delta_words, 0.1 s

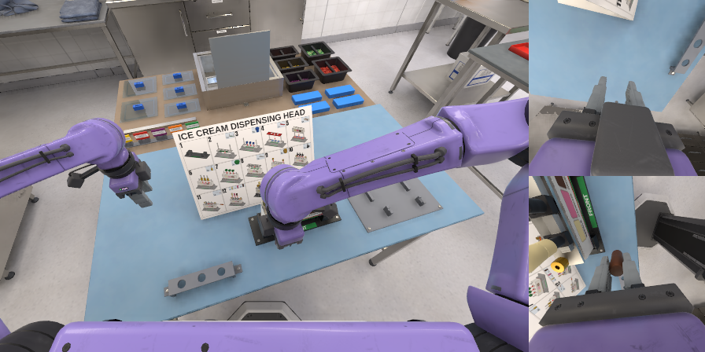R 38 514 184, -1 100 0, 28 0 -96, 24. L -320 517 299, 0 100 -1, 29 -1 -96, 37. Base. Head 0 55. Camera 694, 0 82 58, 100 0 0

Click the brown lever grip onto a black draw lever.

R right 27 up 54 away 30 tipaway 0 close 24 L right 0 tipaway 0 B500500500 E500499
